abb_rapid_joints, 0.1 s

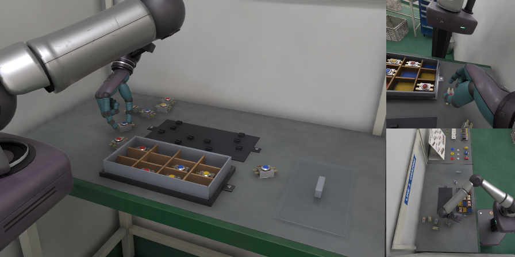R joints 31 73 66 79 -43 104 -112, 463 4 80, -14 -32 -94, -92 39 0, 17, tips 15 25 124, 15 69 125, 6 43 74, -10 40 66, -21 39 59. Torso joints 691. Camera -325 -510 501, 84 33 -43, 37 -93 0
MoveAbsJ [31.3,73.3,65.5,78.9,-42.6,103.8,-111.7], vmax, fine, tool0;
g_MoveTo 16.7;
Set_thumb [15.1,24.5,123.7];
Set_index [14.9,69.3,125.1];
Set_middle [6.1,43.2,74.0];
Set_ring [-9.7,40.1,65.7];
Set_little [-21.1,39.4,59.2];
Set_torso [690.7];

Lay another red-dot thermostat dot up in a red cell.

MoveAbsJ [25.1,73.1,62.8,77.5,-44.5,104.0,-117.9], vmax, fine, tool0;
Set_thumb [15.2,24.4,123.7];
Set_index [15.5,69.2,125.0];
Set_middle [6.5,43.1,74.4];
Set_ring [-9.7,40.4,65.5];
Set_little [-21.7,39.3,59.2];
